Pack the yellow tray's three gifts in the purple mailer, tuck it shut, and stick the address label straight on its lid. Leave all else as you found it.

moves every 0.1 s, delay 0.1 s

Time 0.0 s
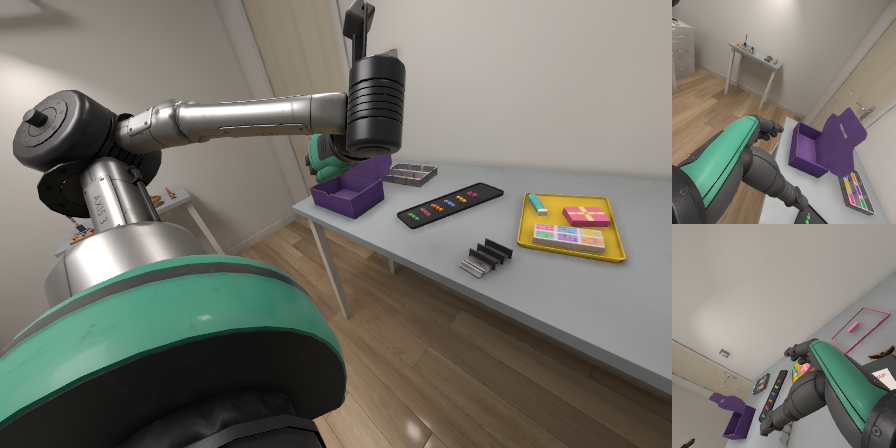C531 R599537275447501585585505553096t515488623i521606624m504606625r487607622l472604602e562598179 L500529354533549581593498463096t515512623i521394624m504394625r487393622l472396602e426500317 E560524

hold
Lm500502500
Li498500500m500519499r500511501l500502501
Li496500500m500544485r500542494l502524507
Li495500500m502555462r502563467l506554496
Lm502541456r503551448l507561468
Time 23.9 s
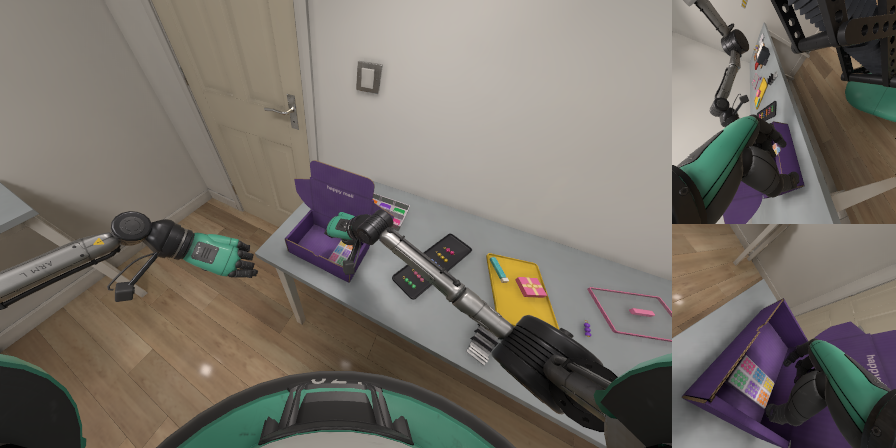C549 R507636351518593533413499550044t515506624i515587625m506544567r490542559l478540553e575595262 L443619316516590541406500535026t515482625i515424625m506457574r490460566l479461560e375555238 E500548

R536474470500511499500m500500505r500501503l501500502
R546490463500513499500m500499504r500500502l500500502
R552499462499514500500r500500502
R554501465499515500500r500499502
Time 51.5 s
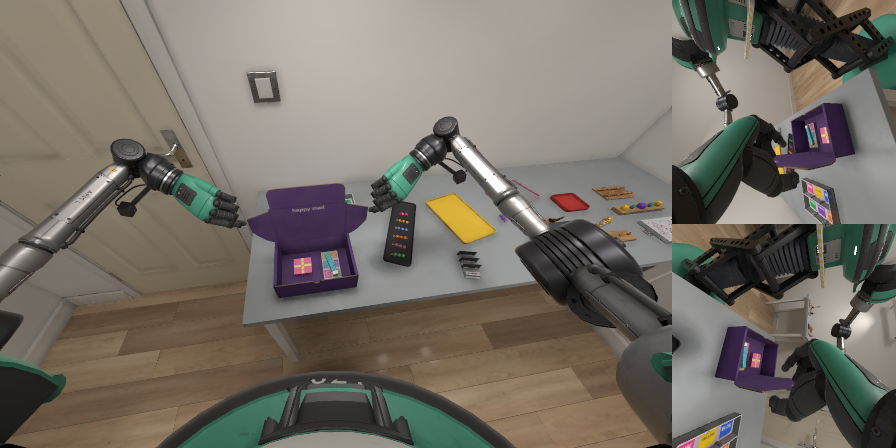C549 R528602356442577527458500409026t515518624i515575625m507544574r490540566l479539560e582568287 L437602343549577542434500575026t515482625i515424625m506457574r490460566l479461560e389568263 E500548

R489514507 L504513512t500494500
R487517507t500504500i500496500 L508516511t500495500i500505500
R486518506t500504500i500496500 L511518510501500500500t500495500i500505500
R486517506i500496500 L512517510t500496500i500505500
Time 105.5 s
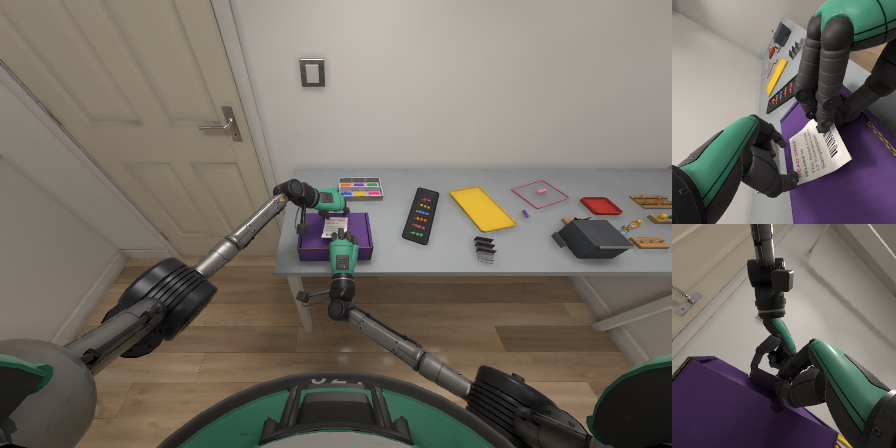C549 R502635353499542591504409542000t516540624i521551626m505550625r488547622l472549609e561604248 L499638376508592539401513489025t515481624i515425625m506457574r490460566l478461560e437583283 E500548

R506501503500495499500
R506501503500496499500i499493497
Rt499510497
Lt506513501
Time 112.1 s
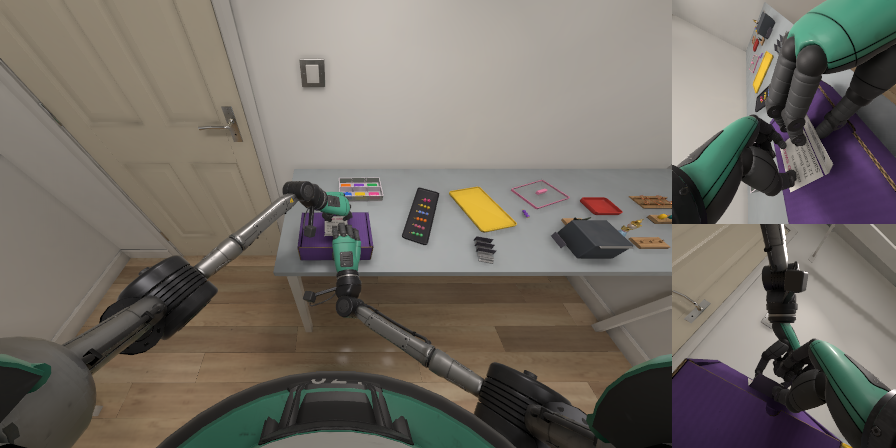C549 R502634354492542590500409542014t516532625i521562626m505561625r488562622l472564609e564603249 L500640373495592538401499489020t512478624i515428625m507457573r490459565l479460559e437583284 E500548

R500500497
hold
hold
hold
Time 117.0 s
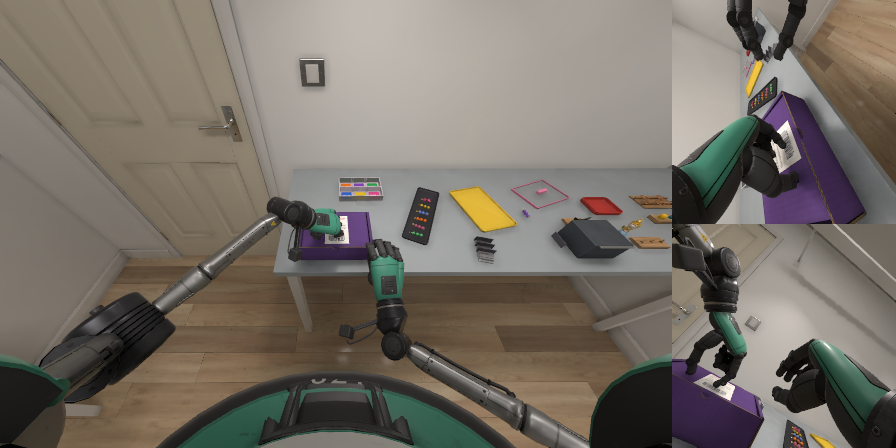C549 R524623330492542590500409542014t515532624i521562626m505561625r488562622l472564609e592596229 L492640356493593537401497489025t515481624i514427624m507457574r490460566l479461560e422589272 E500548

L498509501i501497501
Li501496502
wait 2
R501500501 Li501495501
Li501494501
hold
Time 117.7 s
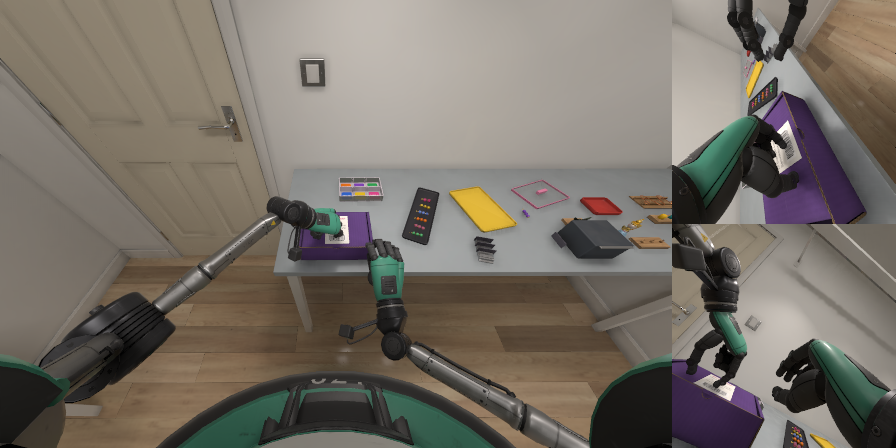C549 R524622330492542590500409542014t515532624i521562626m505561625r488562622l472564609e592596229 L492640356493592537401497490024t515481624i515427626m507457574r490460566l479461560e422589272 E500548

Li501494501
Li501493501
L498505500499499501500t500505500i501488500
L498496500499499500500t500509501i502482500
L495486501500500498500t500509500i502481499
L487476503500500498500t500505500i500492499
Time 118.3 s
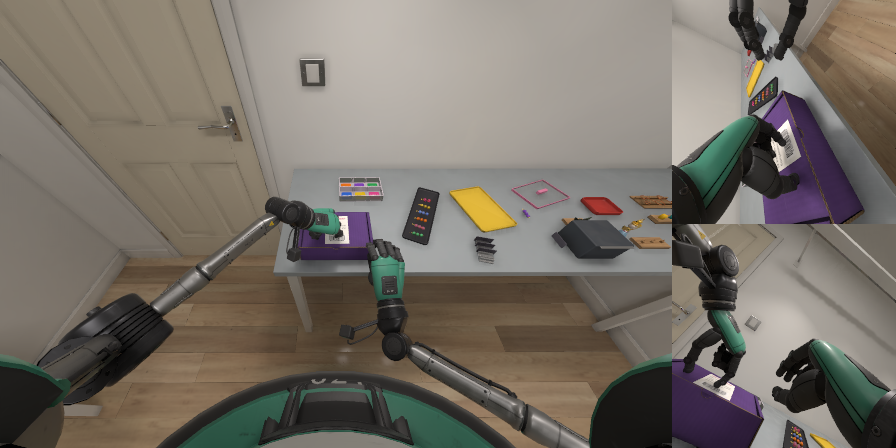C549 R524622330492542590500409542014t515532624i521562626m505561625r488562622l472564609e592596228 L492639355493593537401497489029t515484624i515422626m507457574r490460566l479461560e421590271 E500548

L476471503500500498500i498503500
L466468505i498507500
L461468505i499506500
L461469506
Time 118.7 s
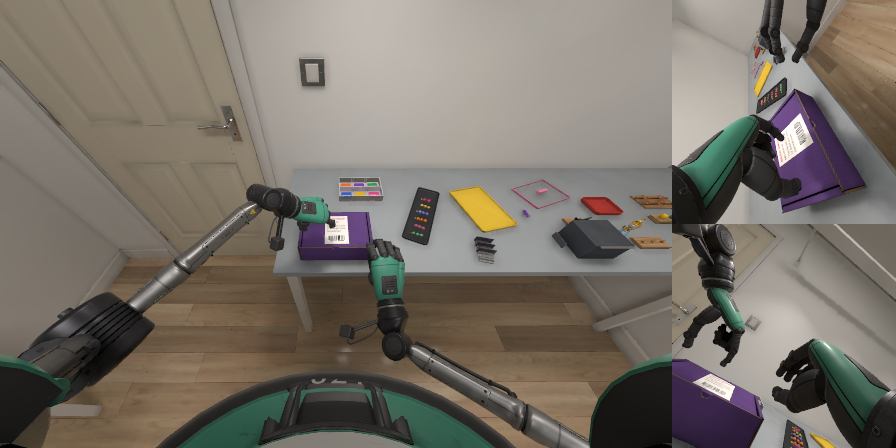C549 R524622329492542590500409542014t515532624i521562626m505561625r488562622l472564609e592596228 L483628357496593537401500489041t515491624i515412625m507457574r490460566l479461560e414586270 E500548

L467474506
L475481505
L485488502
hold
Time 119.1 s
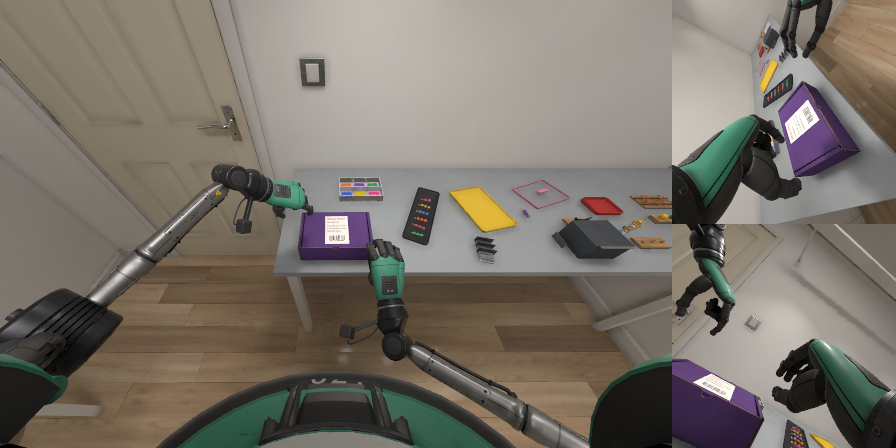C549 R524623329492542590500409542014t515532624i521562626m505561625r488562622l472564609e593596228 L469617359496593537401501489040t515491624i515415625m507457574r490460566l479461560e406582270 E500548

R500500500 L499499500
hold
L500500500
hold
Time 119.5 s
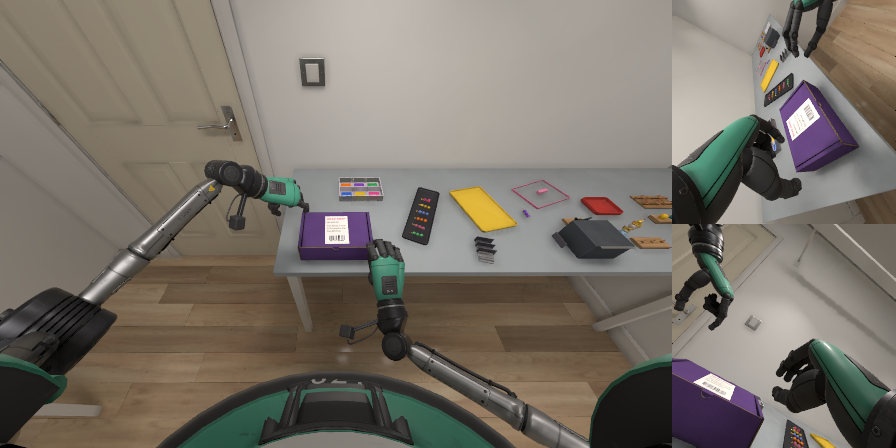C549 R524623329492542590500409542014t515532624i521562626m505561625r488562622l472564609e592596228 L468616359496593537401500489040t515491624i515415625m507457574r490460566l479461560e405581270 E500548

hold
hold
hold
hold
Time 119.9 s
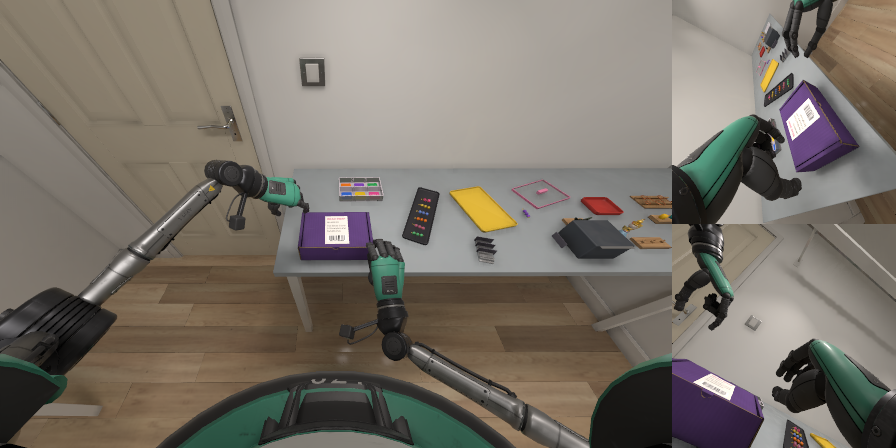C549 R524623329492542590500409542014t515532624i521562626m505561625r488562622l472564609e592596228 L468616359496593537401500489040t515491624i515415625m507457574r490460566l479461560e405581270 E500548

hold
hold
hold
hold
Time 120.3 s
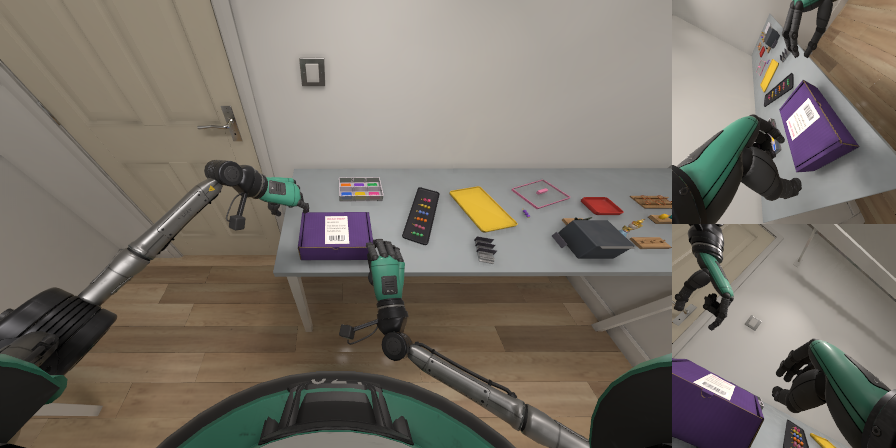C549 R524623329492542590500409542014t515532624i521562626m505561625r488562622l472564609e592596228 L468616359496593537401500489040t515491624i515415625m507457574r490460566l479461560e405581270 E500548

done
